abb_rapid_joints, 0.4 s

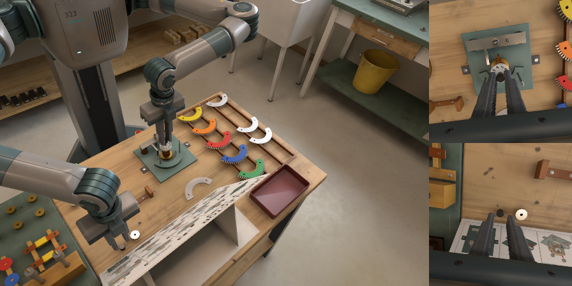R joints 90 36 -97 76 -88 82 -141, 719 -280 55, 0 0 -100, 0 100 0, 23. L joints 95 17 -97 107 -88 84 -91, 530 2 98, 0 0 -100, 0 100 0, 15. Torso joints 649. Base. Camera 1067 -339 821, -44 48 -76, 66 75 9
T_ROB_R: MoveAbsJ [89.9,36.2,-97.4,75.7,-88.3,82.3,-140.9], vmax, fine, tool0;
T_ROB_R: g_MoveTo 23.5;
T_ROB_L: MoveAbsJ [94.8,17.4,-96.7,107.3,-87.7,83.7,-90.7], vmax, fine, tool0;
T_ROB_L: g_MoveTo 14.9;
Set_torso [648.7];
Set_base [0.0,0.0,0.0];

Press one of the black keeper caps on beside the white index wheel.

T_ROB_L: MoveAbsJ [94.0,17.2,-97.2,106.9,-88.6,83.2,-90.7], vmax, fine, tool0;
T_ROB_L: g_MoveTo 0.4;
